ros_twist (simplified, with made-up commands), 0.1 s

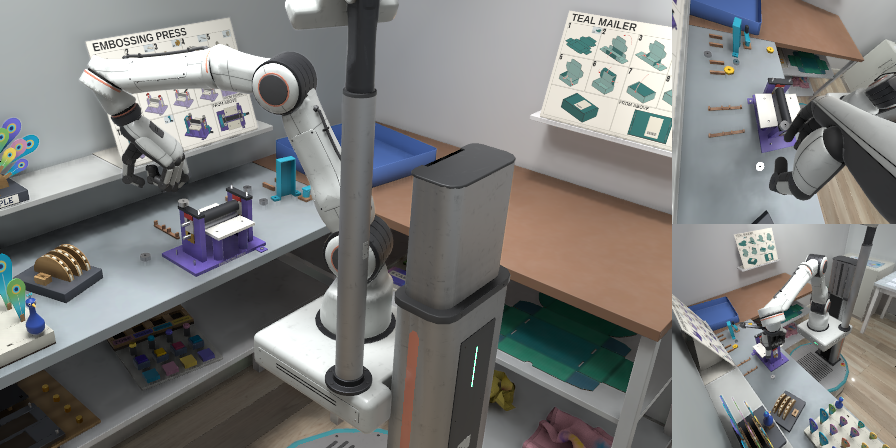R 584 134 183, 23 13 -96, -61 -75 -25, 19, tips 23 38 154, 24 94 157, 9 62 105, -14 57 94, -31 55 85. Base. Camera -752 971 889, 60 -66 -46, -73 -68 2

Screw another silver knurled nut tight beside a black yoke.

twist: {linear: {x: 0.015, y: 0.029, z: -0.026}, angular: {x: -0.11, y: 0.00, z: 0.97}}
gripper: {position: 0.019}
thumb: {thumb_x: 0.000, thumb_y: 0.000, thumb_z: 0.000}
index: {index_x: 0.000, index_y: 0.000, index_z: 0.000}
middle: {middle_x: 0.000, middle_y: 0.000, middle_z: 0.000}
ring: {ring_x: 0.000, ring_y: 0.000, ring_z: 0.000}
little: {little_x: 0.000, little_y: 0.000, little_z: 0.000}
cmd_vel: {linear: {x: 0.000, y: 0.000}, angular: {z: 0.00}}
